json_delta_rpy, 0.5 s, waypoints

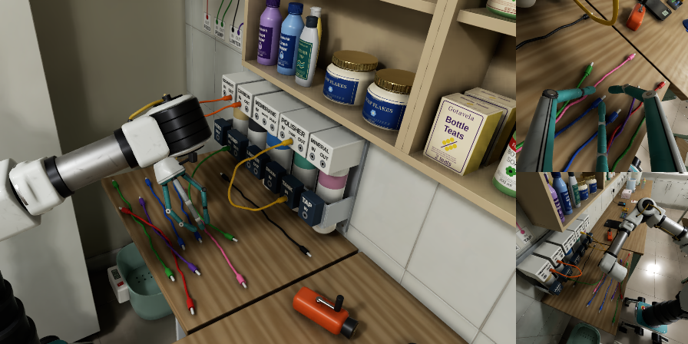R 524 -141 51, 23 -62 -75, -95 -31 -4, 30, tips 0 -21 199, 18 11 200, -19 11 199. Base. Camera 126 -899 780, 51 67 -54, 82 -57 8

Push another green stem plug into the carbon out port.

{"arm": {"position": {"x": 66.5, "y": -24.2, "z": -3.7}, "rotation": {"roll": 3.3, "pitch": -2.6, "yaw": -9.9}, "thumb": {"thumb_x": 0.0, "thumb_y": -0.1, "thumb_z": 0.0}, "index": {"index_x": -0.3, "index_y": 0.3, "index_z": 0.1}, "middle": {"middle_x": 0.5, "middle_y": -0.2, "middle_z": 0.1}}, "base": {"forward": 0.0, "left": 0.2, "turn_left": 0.0}}
